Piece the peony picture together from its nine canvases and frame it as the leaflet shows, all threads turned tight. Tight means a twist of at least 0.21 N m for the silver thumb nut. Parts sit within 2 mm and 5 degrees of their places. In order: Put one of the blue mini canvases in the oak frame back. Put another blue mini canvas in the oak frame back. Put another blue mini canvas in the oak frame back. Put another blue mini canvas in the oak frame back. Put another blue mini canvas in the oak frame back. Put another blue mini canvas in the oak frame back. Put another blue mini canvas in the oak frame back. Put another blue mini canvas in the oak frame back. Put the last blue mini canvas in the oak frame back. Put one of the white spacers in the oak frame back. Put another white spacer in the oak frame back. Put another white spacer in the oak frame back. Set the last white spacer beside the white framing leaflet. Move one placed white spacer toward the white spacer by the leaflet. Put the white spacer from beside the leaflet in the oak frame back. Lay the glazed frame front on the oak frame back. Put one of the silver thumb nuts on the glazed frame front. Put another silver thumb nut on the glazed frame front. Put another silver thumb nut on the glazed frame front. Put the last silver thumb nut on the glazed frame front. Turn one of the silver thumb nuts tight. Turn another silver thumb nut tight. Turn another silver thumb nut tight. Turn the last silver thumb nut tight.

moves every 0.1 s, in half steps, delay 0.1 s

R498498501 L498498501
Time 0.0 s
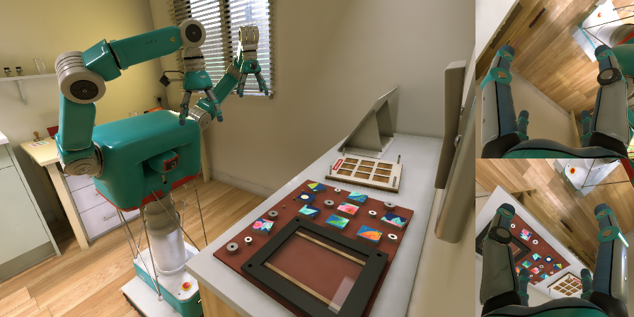C523 R470539424500600500562500578126t500427623i572500623m500572623r428500623e404505402 L511537513499600500438499422126t500573623i573500623m500427623r427500623e497518574

B503500504
B511500516
B520501533
R503498501 L503500501 B529502548
R504498503 L502498504 B537503557
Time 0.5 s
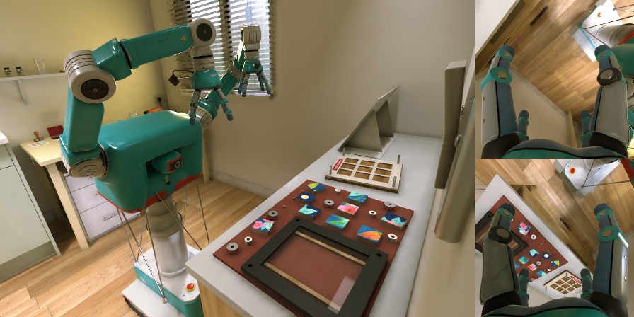C523 R479539425500600500557500582126t500427623i572500623m500572623r428500623e412505400 L514537517499600500443500418126t500573623i573500623m500427623r427500623e497518575

B542505561
B544507562
B545509555
B541510542
B536512533
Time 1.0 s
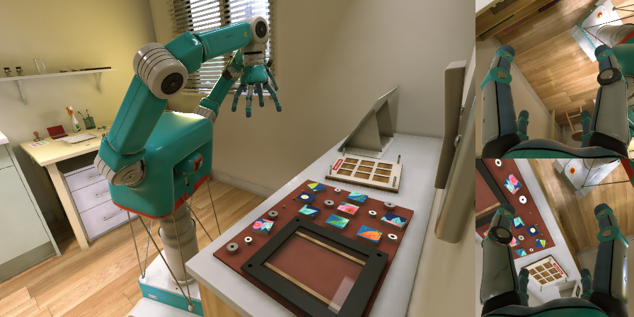C523 R514539438500600500532500595126t500427623i572500623m500572623r428500623e455505395 L522537535499600500468499405126t500573623i573500623m500427623r427500623e489518587

B529513519
B519515505
R494496498 L496496498 B510516490
B506516480
R496496498 B507515476
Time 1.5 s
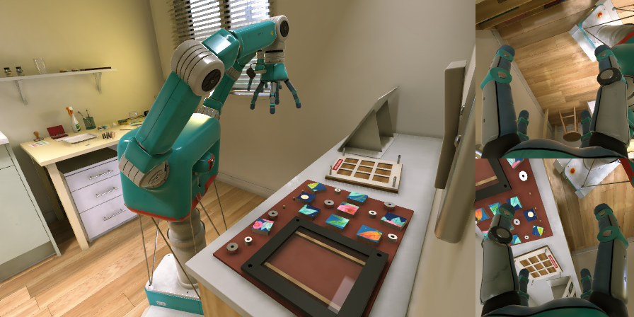C523 R526539442500600500524500597126t500427623i572500623m500572623r428500623e476505395 L526537540499600500476499403126t500573623i573500623m500427623r427500623e488518590

L502500500 B509515468
B511514452
B513513439
R500498498 B514511428
L502498500 B516509418
